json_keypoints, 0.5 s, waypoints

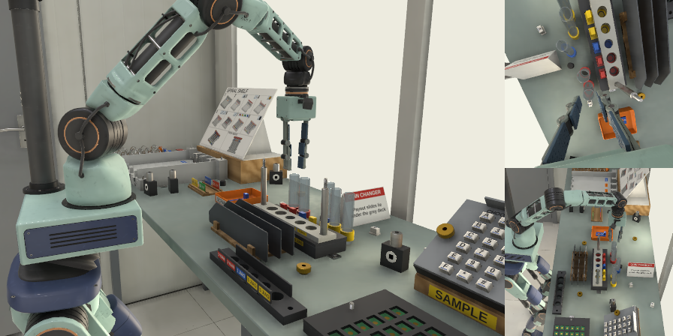R 553 57 162, 0 0 -100, -100 -8 0, 37. Base. Camera -27 -887 383, 42 88 -21, 90 -43 0
{"arm": {"points": [553.4, 57.5, 282.4, 581.2, 59.7, 162.3, 524.6, 55.2, 162.6]}, "base": [0.0, 0.0, 0.000]}

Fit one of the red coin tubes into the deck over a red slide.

{"arm": {"points": [553.3, 57.4, 269.4, 584.9, 59.9, 149.2, 520.7, 54.7, 149.5]}, "base": [-0.2, 0.0, 0.000]}
